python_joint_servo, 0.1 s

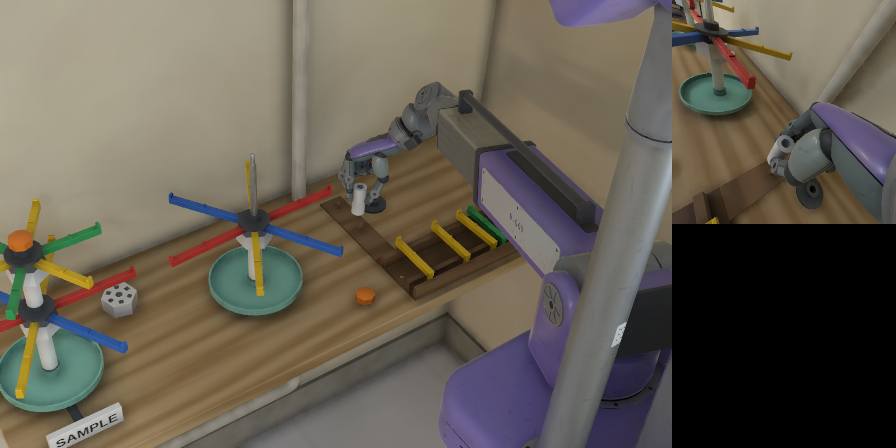R joints 19 77 166 43 -73 -60, 688 -68 92, -20 27 -94, 81 59 0, 18, tips 15 30 122, 24 63 123, 7 63 123, -8 28 68, -17 30 58. Torso joints 660. Base. Camera -457 808 1297, 61 -44 -66, -56 -83 3
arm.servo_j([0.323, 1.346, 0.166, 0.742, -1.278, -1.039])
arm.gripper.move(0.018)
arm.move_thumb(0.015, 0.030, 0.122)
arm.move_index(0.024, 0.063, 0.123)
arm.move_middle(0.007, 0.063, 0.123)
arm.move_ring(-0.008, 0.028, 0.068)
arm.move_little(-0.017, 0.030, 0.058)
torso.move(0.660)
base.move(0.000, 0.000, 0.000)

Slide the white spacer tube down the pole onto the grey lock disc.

arm.servo_j([0.283, 1.436, 0.150, 0.713, -1.326, -0.949])
arm.gripper.move(0.003)
arm.move_thumb(0.016, 0.043, 0.117)
arm.move_index(0.023, 0.057, 0.121)
arm.move_middle(0.006, 0.056, 0.120)
arm.move_ring(-0.008, 0.028, 0.064)
arm.move_little(-0.016, 0.030, 0.058)
